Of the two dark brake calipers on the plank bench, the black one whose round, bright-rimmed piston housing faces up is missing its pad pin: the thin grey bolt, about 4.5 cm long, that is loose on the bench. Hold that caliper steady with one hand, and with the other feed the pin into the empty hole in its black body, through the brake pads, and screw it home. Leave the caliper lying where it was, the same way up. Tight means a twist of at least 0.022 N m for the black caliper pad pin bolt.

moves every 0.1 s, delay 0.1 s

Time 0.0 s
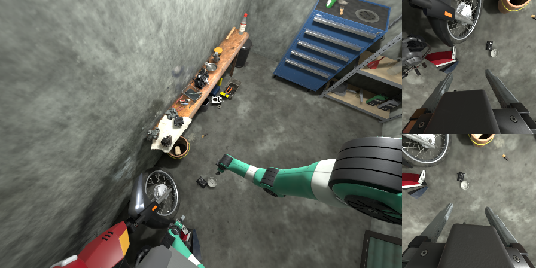C569 R539737279500600500550500587080e575633255 L476737197500600500550500587080e512631176

hold
B500499498
B500495491
B500490483
B500484474
B501479466
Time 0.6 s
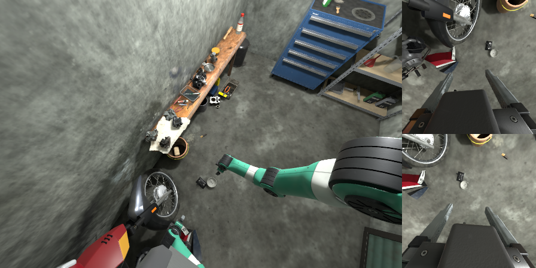C569 R536734278500600500552500585080e572630253 L470734197500600500552500585080e506628177

B501473458
B502468451
B504462445
B507457439
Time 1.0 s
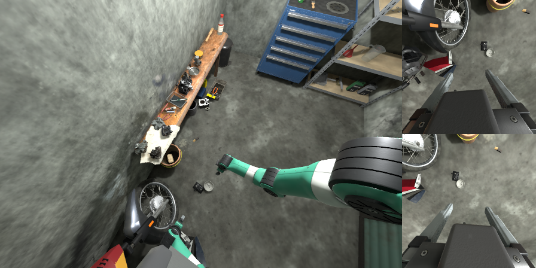C569 R535737282500600500555500583080e571633257 L466737204500600500555500583080e501631184

B509452435
B512448431
B516445429
B521443427
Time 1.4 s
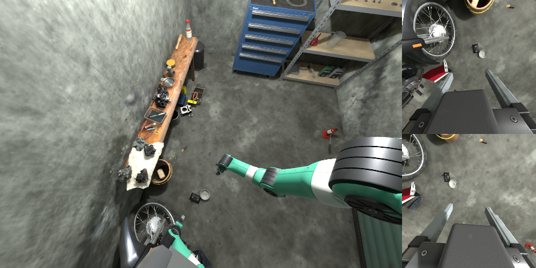C569 R537735284500600500557500582080e572630259 L467735207500600500557500582080e500629188

B525442426
B528442427
B531444428
B534447431
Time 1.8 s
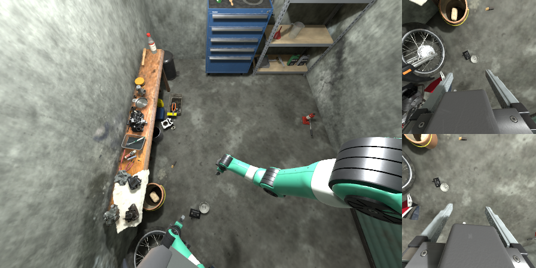C569 R539731285500600500557500582080e573626261 L468731209500600500557500582080e502625189

B535451434
B536455439
B535460445
B533466451
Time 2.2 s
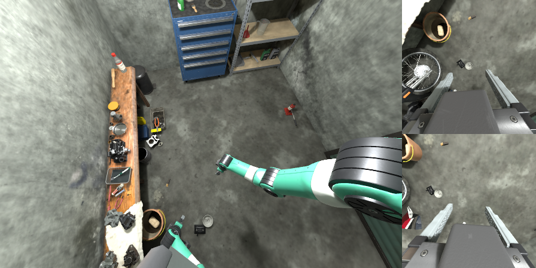C568 R534734285500600500555500583080e568629260 L465734207500600500555500583080e499628187

B529472457
B524478465
B519484473
B514489482
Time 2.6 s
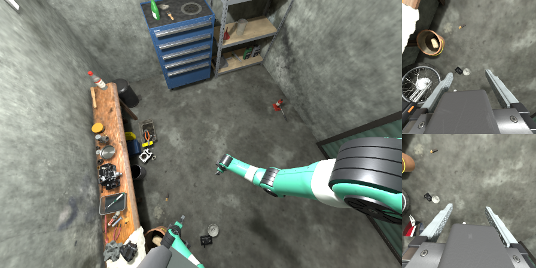C569 R532733282500600500553500585080e567629257 L466734201500600500553500585080e501627181

B508494490
hold
hold
hold
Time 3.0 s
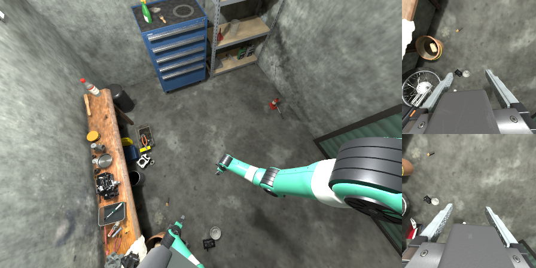C568 R533734279500600500551500586080e569629254 L469734198500600500551500586080e504628177

hold
hold
R488495521507502504500 L475495502501498508460
R475489544515504509500 L448489504501496516460
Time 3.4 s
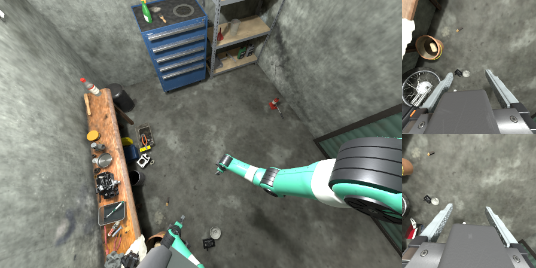C569 R533733281499600502552499585080e569629255 L467733198498600500551501586080e504628177

R463480562521506513500 L427481506502494523460
R460474567523506515500 L421475507503494525500
R460467568524506516500 L421469507504494527460
R459461567524505517500 L421464508505495527500
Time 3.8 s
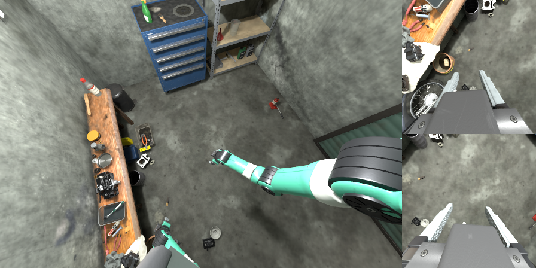C569 R519725305483594529559486579080e567629256 L439725201469595503542511590036e500626178

R460455563524504517500 L425459508505495526500
R462451560523503518500 L427455509506496526500
R463445557523502518500 L430450509507497526500
R464441553522501519500 L432447509507499526500
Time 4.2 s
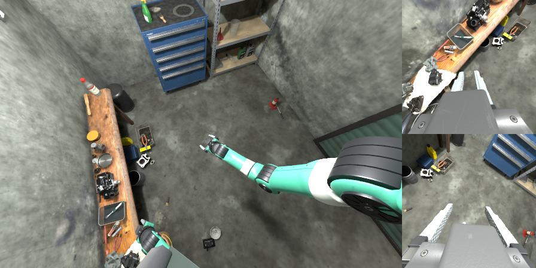C569 R505708327466576555567479571080e565629258 L412709204440580507533517593024e495625179

R466436548522500519500 L436442509508500525500
R467433544522499519500 L439439510508501525500
R469429539522497519500 L445435511508502524500
R470426534521495519500 L448433512508504524500
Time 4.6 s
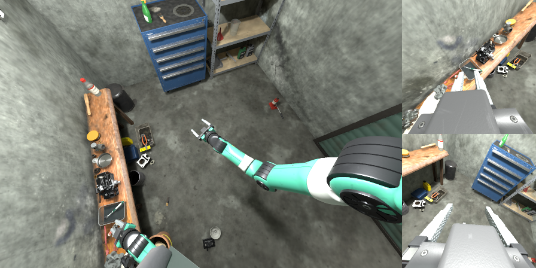C569 R492684344450549571571477566080e563629260 L389688208419556515528517594024e490623180

R471423527521493518500 L453430513508506524500
R473421522521492518500 L457428513508507524500
R475421515520490517500 L463427514508508523500
R477423508520489516500 L469427514507510521500
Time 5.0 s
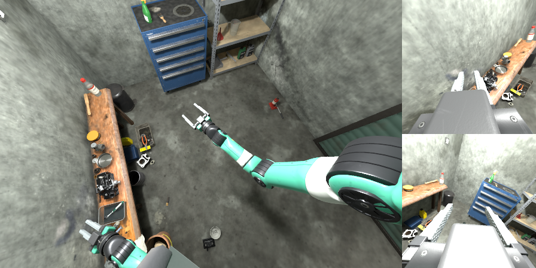C569 R482656352435517574570476567080e562628263 L373662213408529526532516593024e484620180

R477423500520486514500 L475426517506513520500
R478422493520483512500 L479423519505516520500
R478426485520479509500 L485423522503520518500
R479432478519478506500 L491425523501524517500
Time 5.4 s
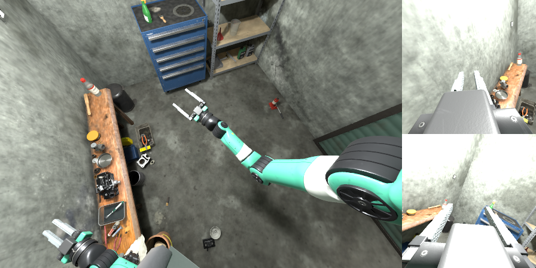C569 R473628350421488560560468573080e560628266 L364634220411503545545519587024e477617178

R482443472518476501500 L498435521497526513500
R485455467517476497500 L504447518493527508500
R490472468514476490500 L508464511488526502500
R494487470512478485500 L510480502484524496500
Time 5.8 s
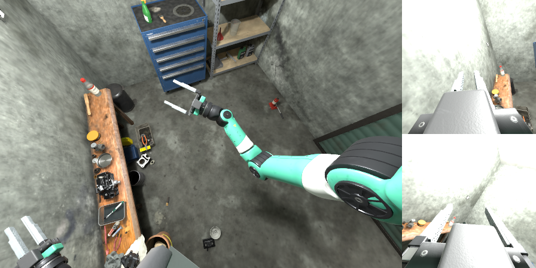C569 R467610339406481530535451579080e559627270 L365613227430498572568531567024e468610174

R501503477508481479500 L509495489481520490500
R507515485505485475500 L508506478479515485500
R516524495501491472500 L507512467479509481500
R523529503498496471500 L507516459478504479500
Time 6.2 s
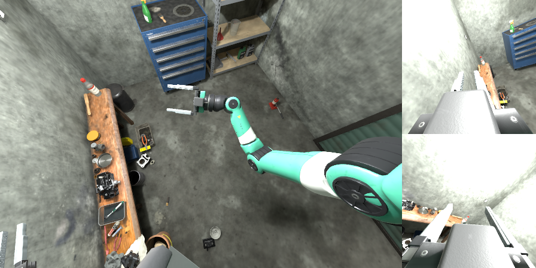C569 R469614333401508510503439579080e558625276 L368613220449527581584532543024e460602169

R531531509496501471500 L507517451479500478500
R536531514494505471500 L507516446479496478500
R542529517493509472500 L508513442481493478500
R546526519492512473500 L509510440481490478500
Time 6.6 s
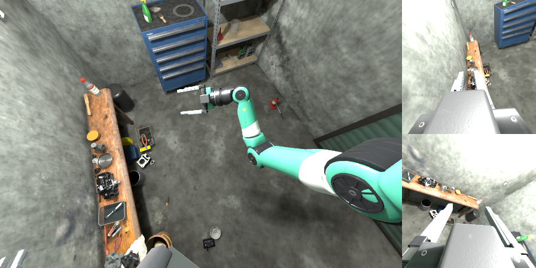C569 R482625337411544513486447584080e559624280 L371619201458559569590518539024e455595163

R549522519491515475500 L511506439482487478500
R551519519491517477500 L514503439483486479500
R552516517491518479500 L515500442485485481500
R550512514491518482500 L515498447487485483500
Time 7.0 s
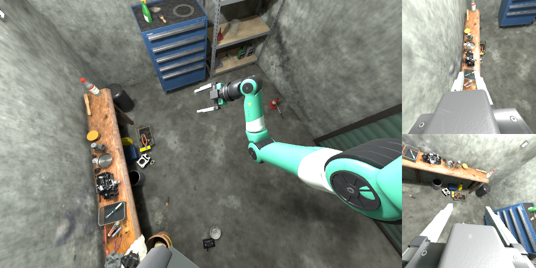C569 R501632344432569522490461592080e560623284 L375621178467582547585504553024e452589158

R535507509494514487500 L511497465491489488500
R517503504 L506498483
hold
hold
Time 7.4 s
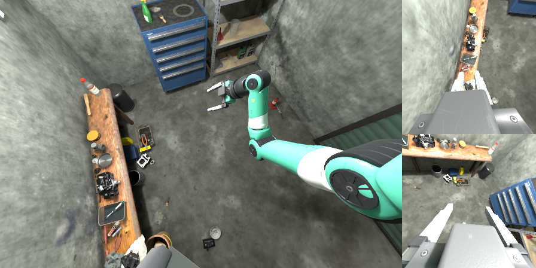C569 R510634346443578526498467594080e560622286 L378620169472588537579500561024e450586156

hold
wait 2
R500502500 L500502501
R500505500e500505500 L500506500e500506500
R500510500e500511501 L500511500e500511500
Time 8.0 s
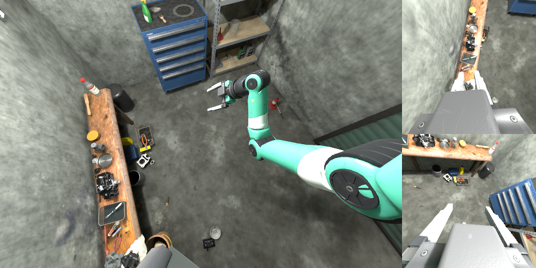C569 R510635346443578526498467594080e560622285 L378621169472588537580500560024e450586156

R500515500e500517501 L500516500e500517500
R500520500e500521501 L500520500e500521500
R500525500e500524500 L500524500e500524500
R500529500e501526498 L500529500e501527500
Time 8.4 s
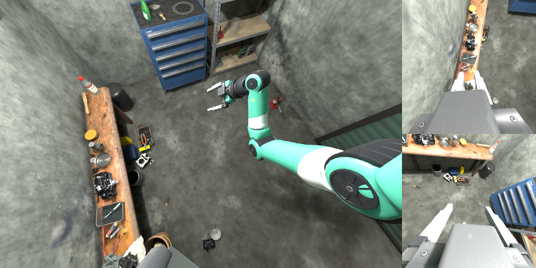C569 R507637345443578526498467594080e557624284 L375623168472588537580500560024e447588154

R500530500e501526497 L500530500e501527500
R500529500e501525497 L500529500e501527500
R500525500e500524500 L500525500e500525500
R500525500e500525500 L500525500e500525500
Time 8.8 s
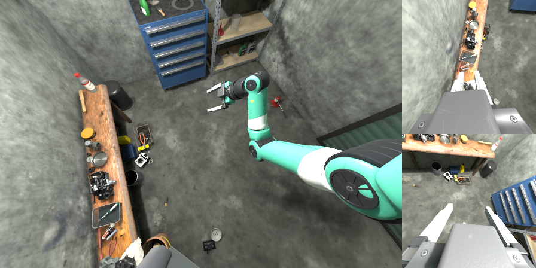C568 R507638346443578526497467594080e558625284 L377624168471588537579500561024e449589155

R500525500e500525500 L500525500e500526500
R500524500e500525500 L500525500e500525500
R500524500e500524500 L500525500e500525500
R500523500e500524500 L500523500e500524500
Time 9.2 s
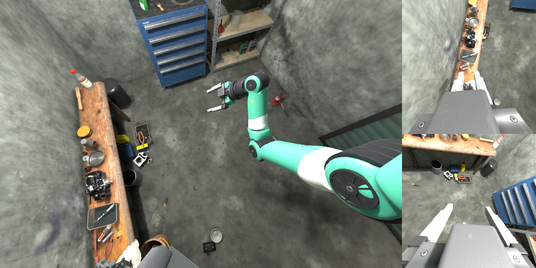C569 R510640347443578526497467594080e561626285 L379626169472588537580500561024e452590156

R500525500e500524500 L500524500e500525500
R500524500e500524500 L500524500e500525500
R500524500e500524501 L500524500e500524500
R500524500e500524500 L500524500e500525500
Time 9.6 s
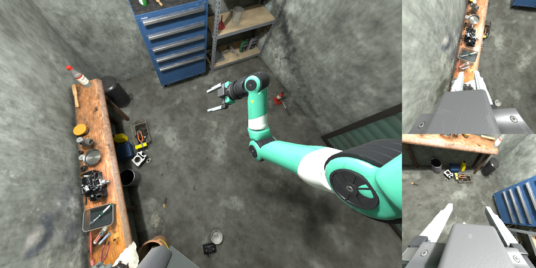C569 R511635345443578527499467594080e560622283 L377621170472588538580500559024e449586156

R500525500e500525500 L500525500e500525500
R500526500e500525500 L500525500e500526500
R500525500e500525500 L500525500e500526500
R500525500e500525500 L500525500e500525500
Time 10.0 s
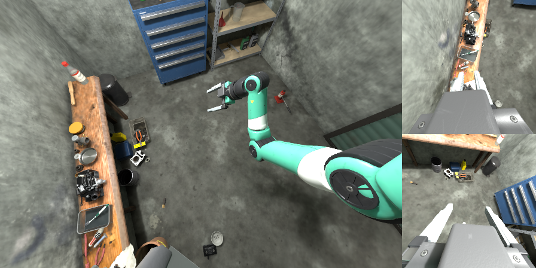C568 R507638346443578526497467594080e557623284 L375624168472588537580500560024e448587155

R500524500e500524501 L500524500e500525500
R500524500e500524500 L500524500e500525500
R500524500e500524500 L500524500e500525500
R500525500e500524500 L500525500e500525500
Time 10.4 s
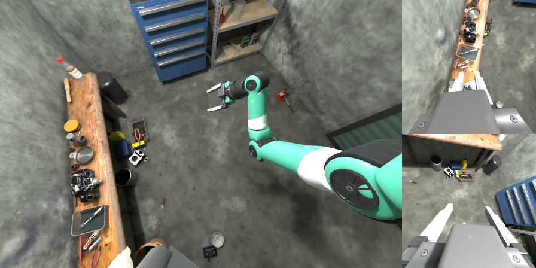C569 R510640345443578526498467594080e560627284 L378626168472588537580500560024e451591155

R500524500e500524500 L500525500e500525500
R500524500e500524500 L500524500e500525500
R500522500e500524501 L500522500e500524500
R500519500e499523503 L500519500e499522500
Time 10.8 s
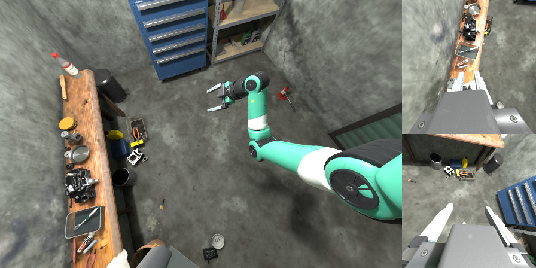C569 R510638347443578526497467594080e560625286 L379624170472588537580500560024e451589157

R500514500e499518504 L500514500e499517500
R500508500e499511502 L500508500e499511500
hold
hold
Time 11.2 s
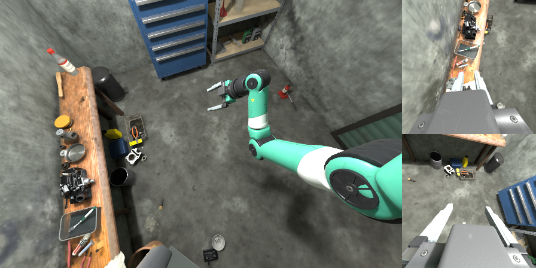C569 R510632347443578526496467594080e561620287 L381618168471588537579500561024e453584155

hold
R500502500 L500502500
R500504500e500503500 L500504500e500504500
R500509500e500508500 L500508500e500508500
R500514500e500514500 L500513500e500514500
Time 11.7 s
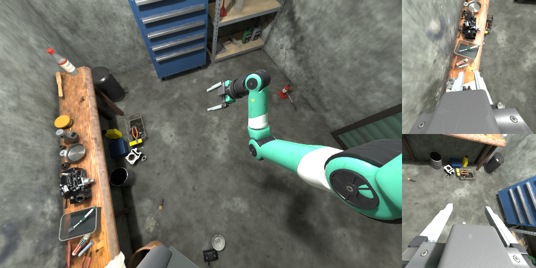C569 R510633347443578525496467594080e561621287 L381619168471588537579500561024e453585155

R500518500e500518500 L500518500e500518500
R500522500e500522500 L500523500e500522500
R500527500e501525498 L500527500e501526500
R500530500e501526497 L500530500e501528500
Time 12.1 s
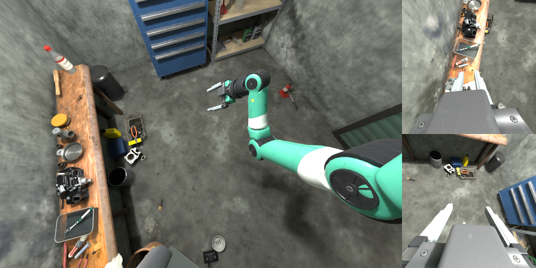C569 R509637345443578526497467594080e559626285 L378623168472588537580500560024e450590155

R500529500e501526498 L500529500e501527500
R500526500e500525499 L500527500e501526500
R500525500e500525500 L500525501e500525500
R500525500e500525500 L500525500e500525500
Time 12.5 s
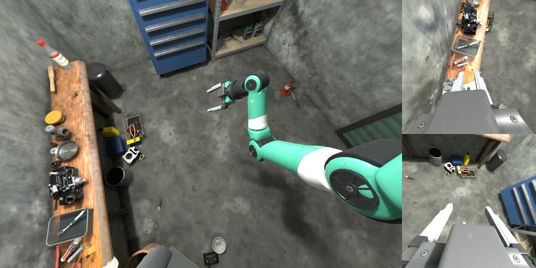C568 R508634344443578526497467594080e558620283 L377620167472588537580500560024e449585153

R500525500e500525500 L500525500e500525500
R500525500e500525500 L500526500e500525500
R500524500e500525500 L500524500e500525500
R500525500e500525500 L500525500e500525500
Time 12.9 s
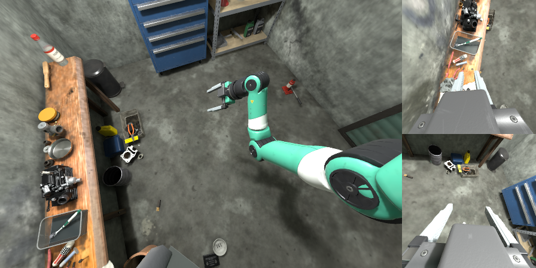C568 R507637345443578526498467594080e557625283 L374623168472588537580500560024e447589155

R500526500e500525500 L500525500e500526500
R500525500e500525500 L500525500e500526500
R500525499e500525500 L500525500e500526500
R500525500e500525500 L500526500e500526500
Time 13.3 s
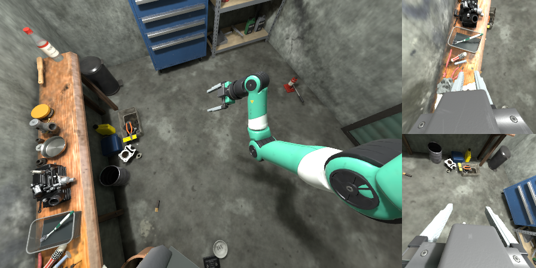C569 R508638346443578526497467594080e558626285 L377624168471588537579500561024e450590156

R500526500e500525500 L500526500e500526500
R500526500e500525500 L500526500e500526500
R500525500e500525500 L500525500e500525500
R500524500e500525500 L500524500e500525500
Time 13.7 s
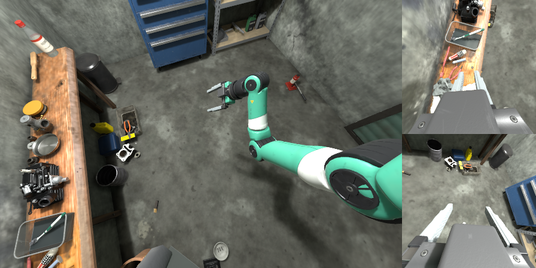C569 R506639345443578526497467594080e557627284 L375625167472588537579500561024e448591154

R500525500e500525500 L500524500e500525500
R500525500e500525500 L500525500e500525500
R500524500e500524501 L500524500e500525500
R500525500e500524500 L500525500e500525500
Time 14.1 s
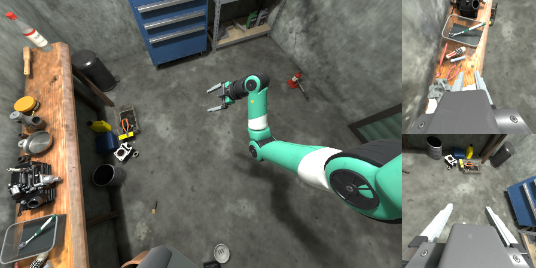C568 R510639344443578526498467594080e560627282 L377625168472588537580500560024e450591154

R500524500e500524500 L500524500e500525500
R500523500e500524501 L500523500e500524500
R500520500e499523503 L500520500e499523500
R500515500e499520504 L500516500e499519500
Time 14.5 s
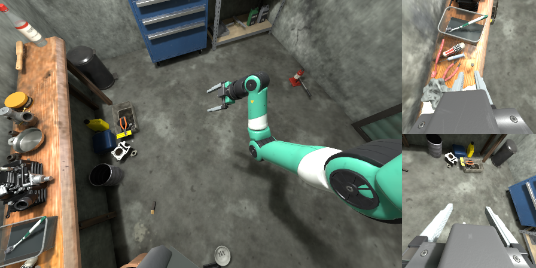C568 R512642344443578526498467594080e562630283 L380628167472588537580500560024e453594154

R500510500e499513502 L500510500e499513500
R500505500
hold
hold
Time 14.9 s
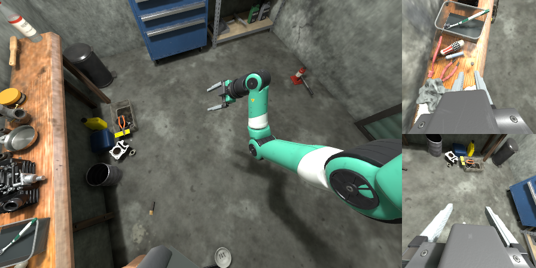C569 R509637341443578527498467594080e559625280 L376622165472588537580500560024e448588151

hold
hold
L497510508500502500500
L495519516500504500500
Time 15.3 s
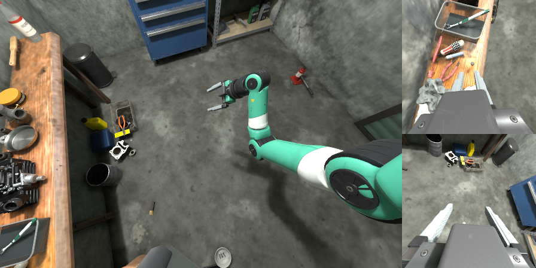C569 R509637341443578527498467594080e559625280 L376623165472588538581500559024e448588151

L494525520500505500500
L494525519499504500500
L495522515
L496518510499502500500
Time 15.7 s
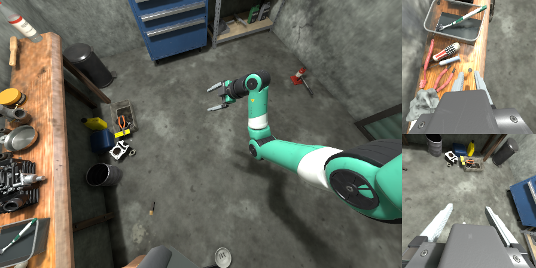C569 R509637341443578527498467594080e559625280 L374632172475589539584500555024e448588155

L497513506500501500500
L498509504
L498507503
L499505502
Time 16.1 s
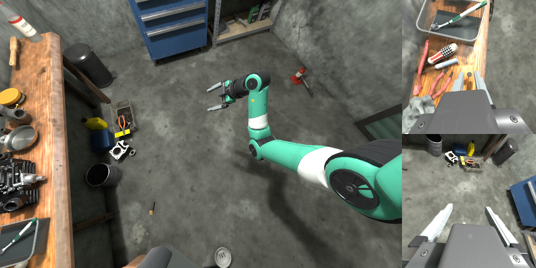C569 R509637341443578527498467594080e559625280 L373636174475589539584500554024e447588156

L499503501
hold
hold
L500500500500500500476
hold
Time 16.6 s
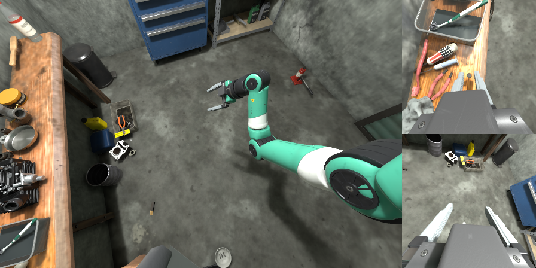C569 R509637341443578527498467594080e559625280 L373637175475589539584500554024e447588156

hold
hold
hold
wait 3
L501492503
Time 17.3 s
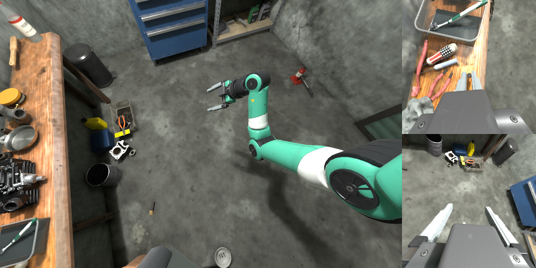C569 R509637341443578527498467594080e559625280 L373637175475589539584500554011e447588156

L501484508501501501500
L502475518501503502500
L504472529502506502500
L506472541502508502500
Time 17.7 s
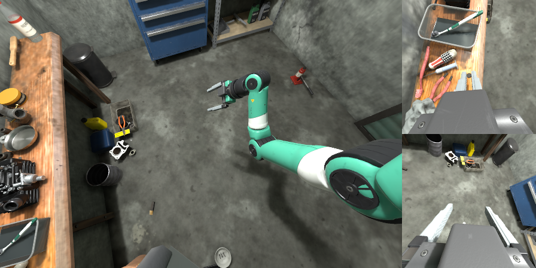C569 R509637341443578527498467594080e559625280 L374629180474588540586501551011e447588158

L509476549502510503500
L512480554502512503500
L514484556502513503500
L516487556502513503500
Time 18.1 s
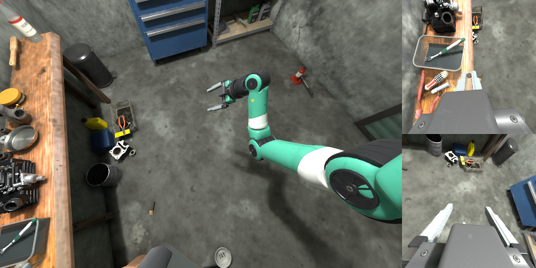C569 R509637341443578527498467594080e559625280 L377622197477586545591504541011e447588165

L518489556503513504500
L521492556503514503500
L523493555503514503500
L524494554503514503500
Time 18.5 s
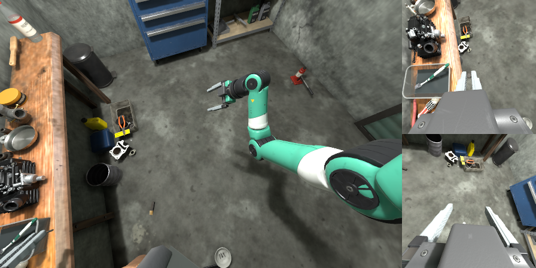C569 R509637341443578527498467594080e559625279 L385618220482584552597507523011e449590176

L526494553503514503500
L529495552503514503500
L531496551503513503500
L533496550503513503500
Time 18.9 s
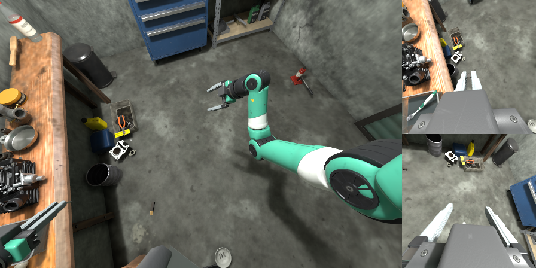C569 R509637341443578527498467594080e559625280 L396616239488581557599511506011e453592185

L534496549503514503500
L536497548503514502500
L537498546503514502500
L540498545504514502500
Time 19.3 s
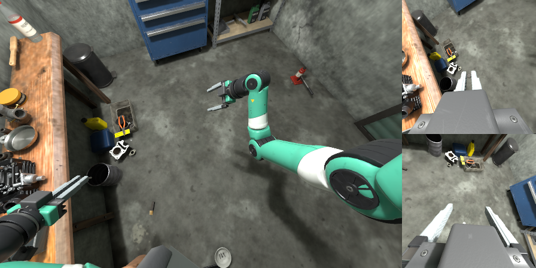C569 R509637341443578527498467594080e559625280 L409615257495579561598514489011e458594194

L542498543504514502500
L544498541504514502500
L544498540504514502500
L546498538504514502500
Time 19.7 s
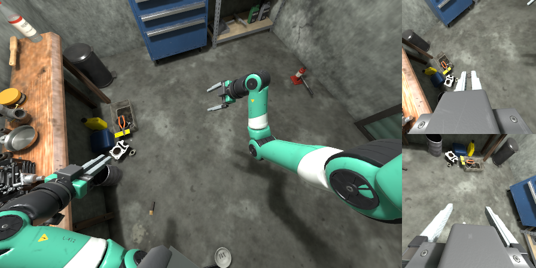C569 R509637341443578527498467594080e559625280 L423614271503576565595518474011e462595199

L547499536504513502500
L549499534504513502500
L550499533504514501500
L552499531504514501500
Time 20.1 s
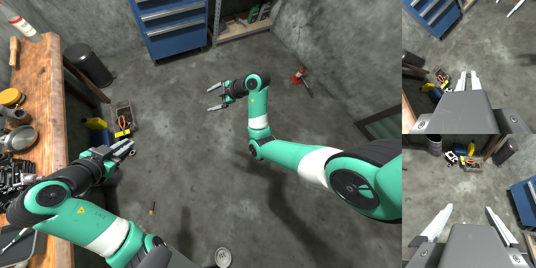C569 R509637341443578527498467594080e559625280 L443614285514573567588522458011e471598207

L553499529504514501500
L554499526504513501500
L555499524504513501500
L556500521504514501500
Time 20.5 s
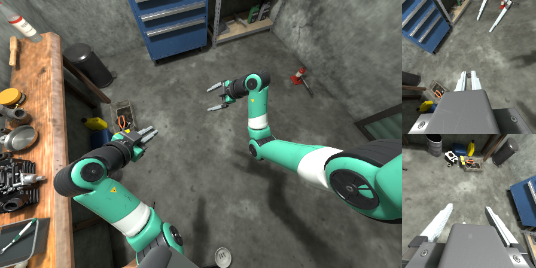C569 R509637341443578527498467594080e559625280 L463613295524570567579526445011e478600212

L556500520504514501500
L556499517504513500500
L554499515504512500500
L547500511503511500500
